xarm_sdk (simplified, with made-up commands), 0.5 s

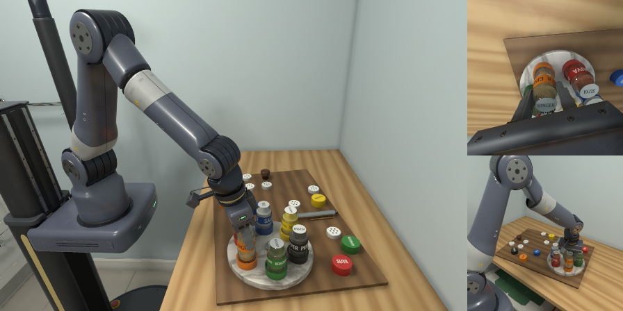R 507 -147 114, 20 7 -98, -39 92 -1, 43. Base. Camera 550 -625 556, -11 90 -43, 99 9 -6
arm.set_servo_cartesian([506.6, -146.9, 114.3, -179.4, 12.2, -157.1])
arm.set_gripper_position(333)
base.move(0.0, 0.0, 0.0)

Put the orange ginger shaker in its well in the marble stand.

arm.set_servo_cartesian([506.5, -147.3, 101.5, -179.4, 12.2, -157.1])
arm.set_gripper_position(294)
base.move(-0.1, -0.1, 0.0)
